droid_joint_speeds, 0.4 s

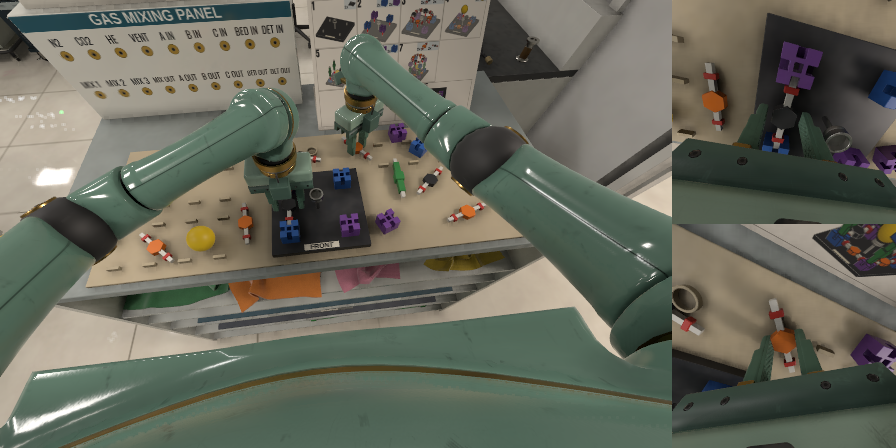R joints 67 3 -49 45 80 -114 30, 598 -113 902, 0 -1 -100, 61 -79 0, 28. L joints 60 18 -67 100 107 -132 120, 426 58 932, 0 1 -100, 1 -100 -1, 41. Torso joints 370. Base. Camera 120 -7 1388, 47 -5 -88, -11 -99 0

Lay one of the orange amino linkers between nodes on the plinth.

[-0.09, 0.18, 0.05, 0.81, 0.50, -0.71, 0.52, 1.00, 0.26, 0.18, 0.00, -0.04, 0.25, 0.03, 0.30, 0.62, 0.000, 0.000, 0.000, 0.000]
